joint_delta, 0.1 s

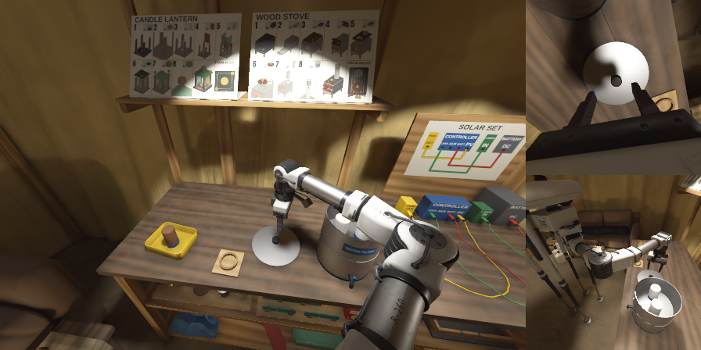R joints 34 94 -90 95 -86 90 -27, 760 122 143, -1 -1 -100, -100 4 1, 63. Torso joints 664. Base. Camera 255 29 677, 80 27 -54, 32 -95 0

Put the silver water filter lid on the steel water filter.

R486471475499470476255500 B500500500
